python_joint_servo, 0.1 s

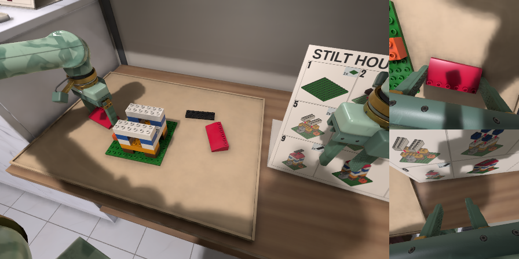R joints 106 33 -83 106 135 -121 -79, 497 -126 131, 0 0 -100, 23 -97 0, 43. L joints 104 85 -99 101 118 -97 -138, 448 493 28, 0 0 -100, 8 100 0, 94. Torso joints 210. Base. Head 27 48. Camera 195 36 441, 60 30 -74, 45 -89 0
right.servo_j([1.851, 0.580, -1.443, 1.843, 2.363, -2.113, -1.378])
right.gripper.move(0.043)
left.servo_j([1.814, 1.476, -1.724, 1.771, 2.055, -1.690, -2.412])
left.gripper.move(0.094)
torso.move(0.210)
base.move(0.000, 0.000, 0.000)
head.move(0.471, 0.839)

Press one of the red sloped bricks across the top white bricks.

left.servo_j([1.815, 1.475, -1.723, 1.771, 2.057, -1.694, -2.405])
left.gripper.move(0.084)
head.move(0.470, 0.839)
